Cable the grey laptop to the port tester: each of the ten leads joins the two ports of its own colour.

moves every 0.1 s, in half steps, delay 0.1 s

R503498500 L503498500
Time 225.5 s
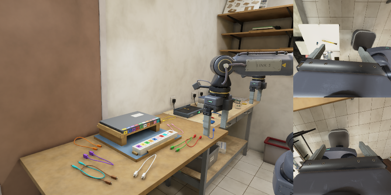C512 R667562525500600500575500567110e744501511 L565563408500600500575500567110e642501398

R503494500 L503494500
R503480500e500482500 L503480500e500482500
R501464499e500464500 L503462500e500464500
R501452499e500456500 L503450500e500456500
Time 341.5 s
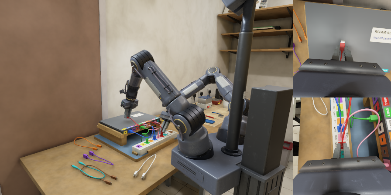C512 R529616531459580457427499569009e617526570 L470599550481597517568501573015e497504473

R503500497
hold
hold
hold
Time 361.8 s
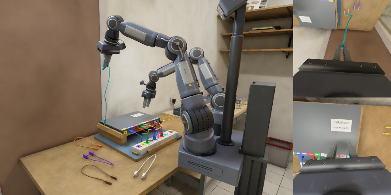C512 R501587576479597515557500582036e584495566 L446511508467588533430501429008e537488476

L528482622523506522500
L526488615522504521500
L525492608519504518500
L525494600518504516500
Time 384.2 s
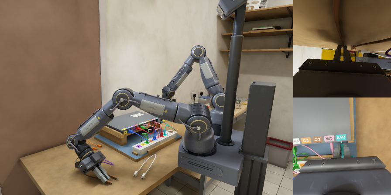C512 R527611566481597518569501573009e586492562 L461633431570559459551499586008e478545455

hold
R499498507
R495498509
R493498510
R492496512
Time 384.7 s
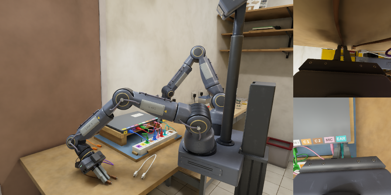C512 R527611567481597518569500573009e586492562 L461633431570559459551499586008e478545455

R491496513
R489496515
R486496517
R484496520
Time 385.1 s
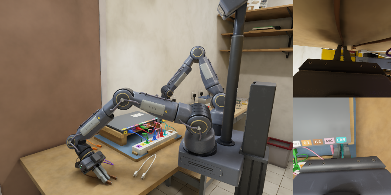C512 R526611567483597517569500573009e585493564 L462633430570559459551499586008e478545455

R482496522
hold
hold
R493498510
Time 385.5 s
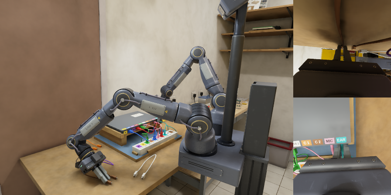C512 R526611567483597516569500573009e585493564 L462633430570559459551499586008e478545455

R503498503 L500500503
R504500501
hold
hold
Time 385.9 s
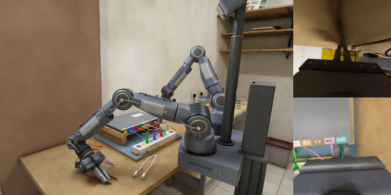C512 R526611567481597518569500573009e585492563 L461633431570559459551499586008e478545456

R500500503500500500510
R500500503500500500506
R499502504
R500502500
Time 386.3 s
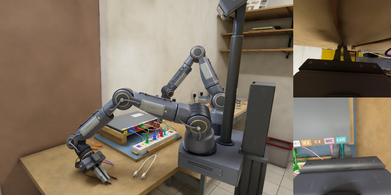C512 R526611567481597517569500573018e585492563 L461633431570559459551500586008e478545456

R510500495
R518498487
R515498487
hold
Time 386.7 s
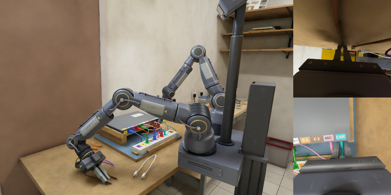C512 R528611566481597518569500573015e586492561 L461633431570559459551500586008e478545455

hold
R504500501500500500485
hold
R503498500
hold
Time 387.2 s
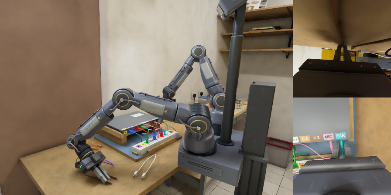C512 R528611566481597518569500573015e586491561 L461633431570559459551499586008e478545455

hold
hold
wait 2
R500496503
R499494504
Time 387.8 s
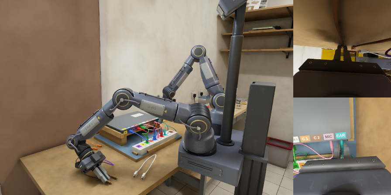C512 R528611565481597518569500573009e586491561 L461633431570559459551499586008e478545455

R495494509
R492494512
R489494515503502503500
R488494516
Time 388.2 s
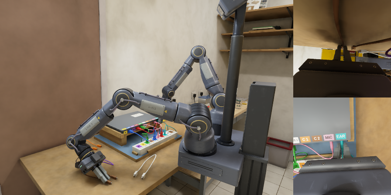C512 R528611566482597517568500573009e586492562 L461633431570559459551499586008e478545455

L501498501
hold
hold
R495496509503500503500 L501462501499502501500
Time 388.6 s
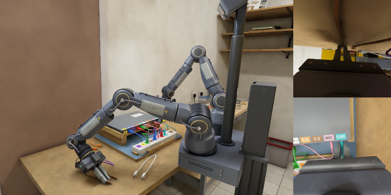C512 R528611566483597517569500573009e585492563 L461633431570559459551499586008e478545455

R500498503501500501510 L500424503499508501500
R501498501500500500509 L495392506500526500500
L490378505499544499500
L486368506499554499500
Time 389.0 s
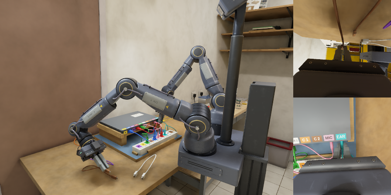C512 R528611566483597516569499573009e586492563 L460616431563559450563500578008e482533457

L485370508499558499500
L482372510500560500500
R504494498 L482372510500560500500
R504472498 L482372510500560500500
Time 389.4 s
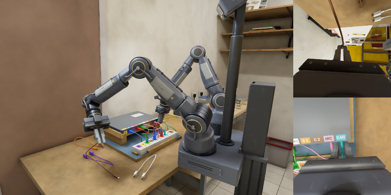C512 R528611566483597517569499573019e586492562 L456587433535559427590500543008e496510461

R500446500500500503517 L479374513499558499500
R490428505500498503500 L479374519497560500500
R475422509500496500500 L478374526499562501500
R450434519500492500500 L476378540500564500500
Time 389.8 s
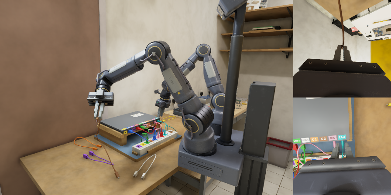C512 R526599567482597517568500573018e593489562 L451559437498559419600500497008e514493455

R429454526500488500500 L475386556500566500500
R416470531501488501500 L471394575499568501500
R419478531501488501500 L473406587499566501500
R433482525501488501500 L475416603500566500500
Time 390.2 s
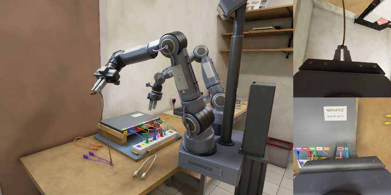C512 R508589574480597515561500580036e588493566 L444533454455559433583500444008e530485443

R453486519501492501500 L477424613500566500500
R479492508 L480432615500564500500
R496498502 L483438621501564501500
L490444628501562501500
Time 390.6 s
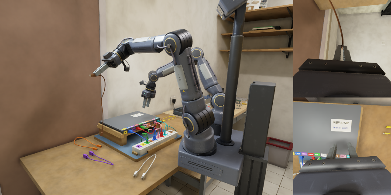C512 R501587576480597515558500582036e584495567 L440519476431559458551499414008e532484442

L499450630500562500500
L507458636500562500500
L517466634501558501500
L527476635501556501500
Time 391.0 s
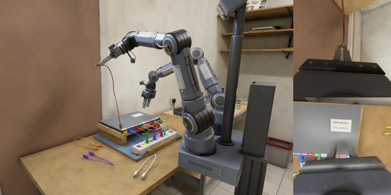C512 R501587576479597515558500582036e584495567 L440509505420559493508500400008e532484445

L536484635500554500500
L541492629500548500500
L541498618501542501500
L540498609503540500500
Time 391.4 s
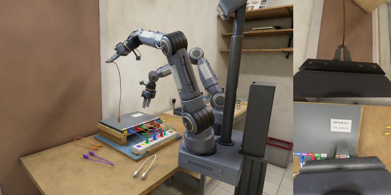C512 R501587576479597515558500582036e584495567 L447506534423559524470499405008e530485451

L539498599501536499500
L532498582500530500500
L526500568500526500500
L523500554500522500500
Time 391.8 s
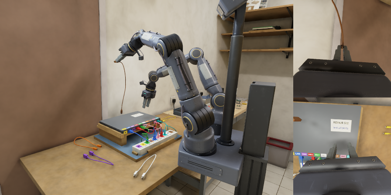C512 R501587576479597515558500582036e584495567 L455506555432559543447500415008e527487458

R501498499 L517498540501516501500
L512498525501510501500
L509498514500506500500
hold
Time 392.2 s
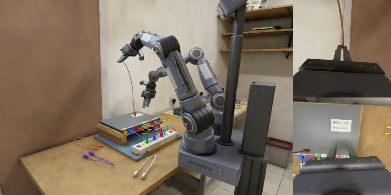C512 R501587576479597515558500582036e584495567 L458506563436559550438500422008e525489463

hold
hold
hold
hold
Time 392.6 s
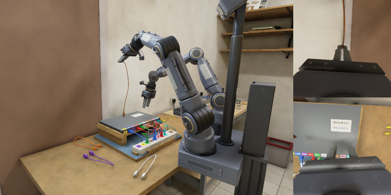C512 R501587576479597515558500582036e584495567 L458506564437559550438500422008e525489463

R500498497 L501500496
hold
hold
hold
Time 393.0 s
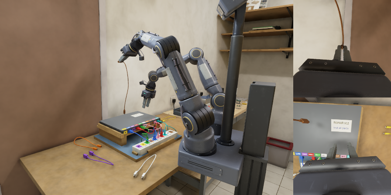C512 R501587576479597515558500582036e584495567 L458506563437559550438500422008e525489463

hold
hold
hold
hold
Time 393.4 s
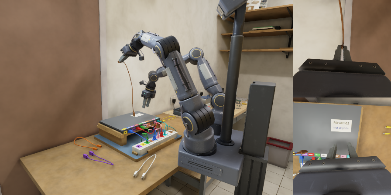C512 R501587576479597515558500582036e583495567 L458506563437559550438500422008e525489463

hold
hold
hold
hold
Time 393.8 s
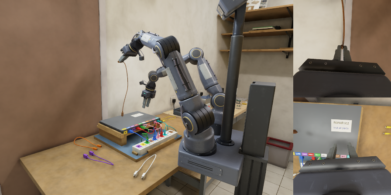C512 R501587576479597515558500582036e584495567 L458506563437559550438500422008e525489463

hold
hold
hold
hold
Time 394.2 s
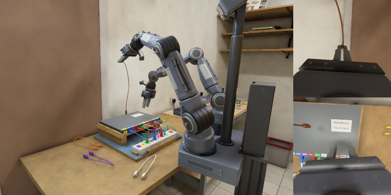C512 R501587576479597515558500582036e584495567 L458506563437559550438500422008e525489463

hold
hold
hold
L502518466498496496500
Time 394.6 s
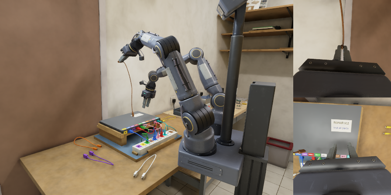C512 R501587576479597515558500582036e584495567 L458506563437559550438500422008e525489463

L501542432495492490500
R503498497 L500560407494490486500
L501570394492486485500
L499576390492484482500
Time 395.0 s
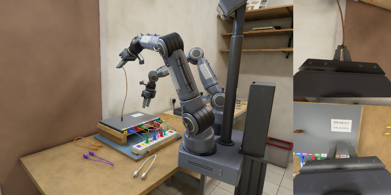C512 R501587576479597515558500582036e584495567 L458517548438565544443502418008e526487453

R498498496500502500500 L499580390491484480500
R482498481500518500500 L498584394489484479500
R465498464501540501500 L499588395489484479500
R446500449501558501500 L499596398488482478500
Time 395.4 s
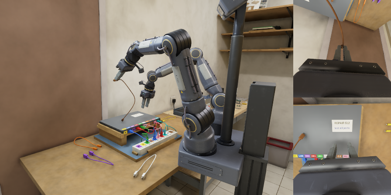C512 R498587574481597517566500575036e582495565 L457535524444576532454503411008e531485440

R437498441500566500500e419530446 L501596405488480475500
R436498437500570500500 L500598409488480475500
R436500437500572500500 L500598415489480476500
R436500434500572503500 L502582428491484480500
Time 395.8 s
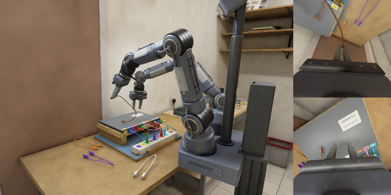C512 R484587561492597524594499534036e565501553 L456557503455588517468503405008e532485435

R438498437500570503500 L503560448492488485500
R449498447501558501500 L505538466493492490500
R463498463500542500500 L502518483496496496500
R478498477499528501500 L504506493499498499500
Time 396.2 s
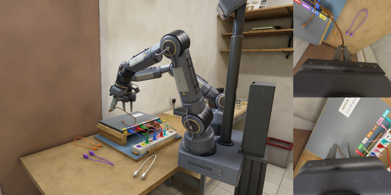C512 R471587548504596526599499487036e548515539 L456569493463593509476500403008e529486435

R490498488500516503500
R497498494
hold
R501498501500500500500
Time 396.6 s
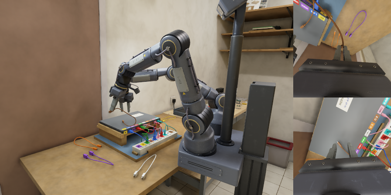C512 R469587546506597525597500477036e543522535 L456570492464593509476500403008e529486435

hold
hold
R504498501
hold
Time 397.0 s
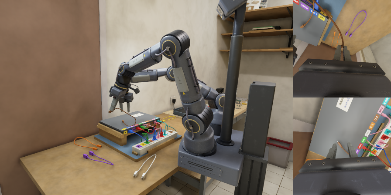C512 R468587546506597525597500476036e543522535 L456570492464593509476500403008e529486435

L503496503
L504496504
hold
hold
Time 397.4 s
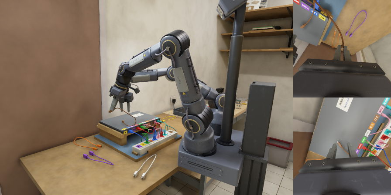C512 R469587546506597525597500476036e543522535 L456569493464593509476500403008e529486435

hold
L499496477499490499500
L496492452500480497500
L494488434501472496500
L493488428498468496500
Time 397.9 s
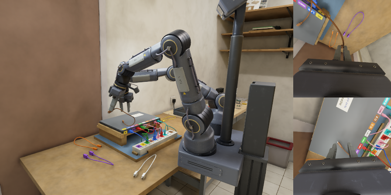C512 R469587546506597525597500476036e543522535 L455569488464593506484500401008e530486434

L494490445497476497500
L498492468499486499500
L501496487500492500500
hold
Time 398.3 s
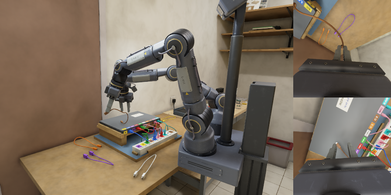C512 R469587546506597525597500477036e543522535 L453567476466594500501500400008e533486431

L503498500500500500500
hold
hold
hold
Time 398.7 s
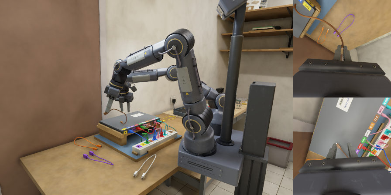C512 R469587546506597525597500476036e543522535 L453567475466594499503500400008e533486431

R497510497500484500494
R490524493500466500500
R487534491500454500500
R485538489500448500500
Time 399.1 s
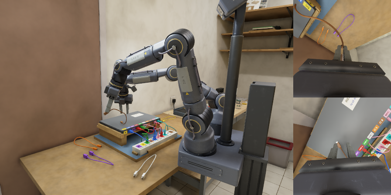C512 R466592544501596526600500498030e543522535 L453567475466594499503500400008e533486431

R485542486499446501500
R485546486499450501500
R491542492500466500500
R499532499500486500500
